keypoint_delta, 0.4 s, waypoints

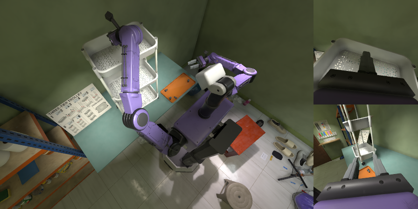R 273 966 849, -96 11 -27, -27 2 96, 42. L -241 479 626, -62 45 64, 72 0 70, 0. Base. Camera 1259, -2 90 44, 100 2 0

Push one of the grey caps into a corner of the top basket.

R574628482483552571521552575 L500500500 B500500500
